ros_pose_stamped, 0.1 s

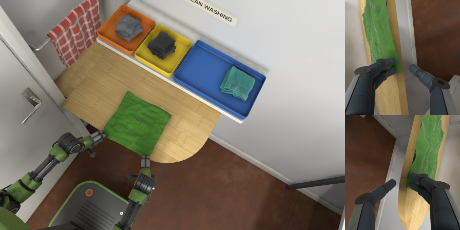R 452 -132 -2, 68 39 -62, 53 31 79, 27, tips 0 -22 145, 12 23 146, -12 22 147. L 438 132 0, 74 -28 -61, -58 21 -79, 27, tips 0 22 145, 12 -23 146, -12 -21 146. Base. Camera 246 -245 1284, 37 9 -93, 50 -86 11
right_pose: {position: {x: 0.4515, y: -0.1315, z: -0.0016}, orientation: {x: 0.450, y: 0.779, z: 0.377, w: 0.221}}
right_gripper: {position: 0.0272}
right_thumb: {thumb_x: 0.0000, thumb_y: -0.0223, thumb_z: 0.1450}
right_index: {index_x: 0.0115, index_y: 0.0225, index_z: 0.1463}
right_middle: {middle_x: -0.0115, middle_y: 0.0216, middle_z: 0.1466}
left_pose: {position: {x: 0.4384, y: 0.1323, z: -0.0001}, orientation: {x: -0.515, y: 0.736, z: -0.362, w: 0.249}}
left_gripper: {position: 0.0273}
left_thumb: {thumb_x: 0.0000, thumb_y: 0.0222, thumb_z: 0.1452}
left_index: {index_x: 0.0115, index_y: -0.0234, index_z: 0.1462}
left_middle: {middle_x: -0.0115, middle_y: -0.0210, middle_z: 0.1465}
base: {forward: 0.0000, left: 0.0000, turn_left: 0.000}

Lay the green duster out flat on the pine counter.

right_pose: {position: {x: 0.4548, y: -0.1304, z: 0.0019}, orientation: {x: 0.449, y: 0.779, z: 0.377, w: 0.221}}
right_gripper: {position: 0.0197}
right_thumb: {thumb_x: 0.0000, thumb_y: -0.0183, thumb_z: 0.1450}
right_index: {index_x: 0.0115, index_y: 0.0185, index_z: 0.1463}
right_middle: {middle_x: -0.0115, middle_y: 0.0166, middle_z: 0.1466}
left_pose: {position: {x: 0.4409, y: 0.1316, z: 0.0035}, orientation: {x: -0.515, y: 0.736, z: -0.362, w: 0.249}}
left_gripper: {position: 0.0200}
left_thumb: {thumb_x: 0.0000, thumb_y: 0.0182, thumb_z: 0.1452}
left_index: {index_x: 0.0115, index_y: -0.0194, index_z: 0.1462}
left_middle: {middle_x: -0.0115, middle_y: -0.0174, middle_z: 0.1465}
base: {forward: 0.0001, left: 0.0000, turn_left: 0.000}
